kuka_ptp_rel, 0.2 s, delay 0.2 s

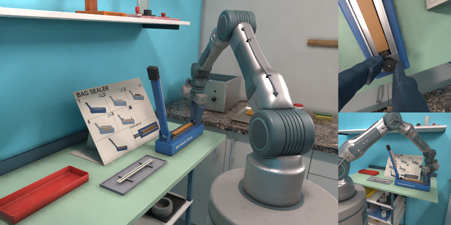R joints -12 45 83 2 45 77, 680 151 76, 11 5 -99, 90 41 12, 24. Torso joints 245. Base. Camera -635 306 514, 96 -2 -30, -1 -100 4

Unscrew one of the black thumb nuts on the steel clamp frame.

PTP_REL {A1 0.28, A2 0.52, A3 -1.05, A4 1.87, A5 1.93, A6 -17.26}
GRIP(14.8)
